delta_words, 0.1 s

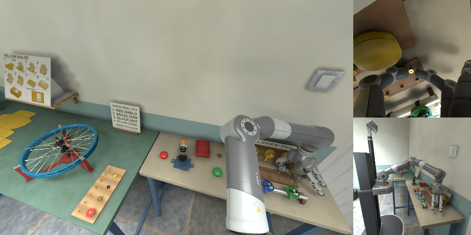R 613 712 406, 6 100 -6, 69 -9 -72, 13, tips 0 -20 158, 30 125 157, 0 17 160, -30 124 157. Base. Camera 735, 0 62 78, 100 0 0

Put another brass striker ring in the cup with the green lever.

R right 0 close 9t500505500i500500500m500495500r500500500 B500500500
